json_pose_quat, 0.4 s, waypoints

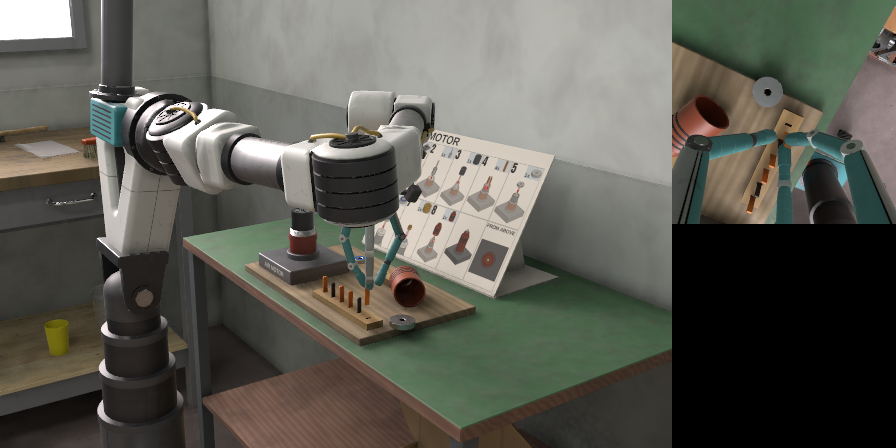R 326 -307 915, 0 1 -100, -99 10 0, 8, tips 0 -17 199, 6 4 200, -6 4 200. Camera -433 -1378 1424, 52 80 -30, 84 -54 0
{"arm": {"position": [0.326, -0.307, 0.915], "rotation": [0.004, -0.671, 0.742, 0.002], "gripper": 0.008, "thumb": [0.000, -0.017, 0.199], "index": [0.006, 0.004, 0.200], "middle": [-0.006, 0.004, 0.200]}}

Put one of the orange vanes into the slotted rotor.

{"arm": {"position": [0.337, -0.237, 0.983], "rotation": [0.010, -0.478, 0.878, 0.017], "gripper": 0.000, "index": [0.000, 0.003, 0.198], "middle": [0.000, 0.003, 0.198]}}
